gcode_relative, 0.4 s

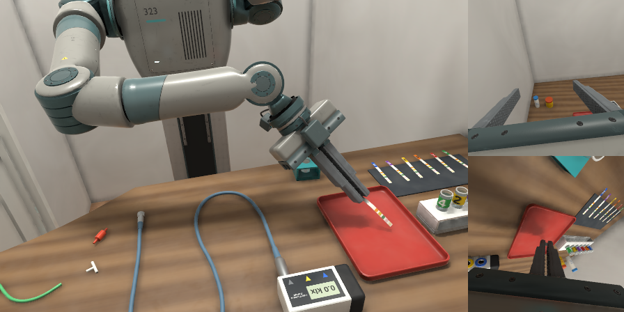R 640 308 62, 35 59 -73, -41 80 45, 5. L 559 529 380, 95 10 -30, 11 -99 3, 128. Camera 1103 66 468, -84 5 -54, 11 99 -8

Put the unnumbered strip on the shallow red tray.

T1 G91 G1 X4.4 Y2.0 Z-22.5 A-8.7 B-9.5 C10.9 S0.0
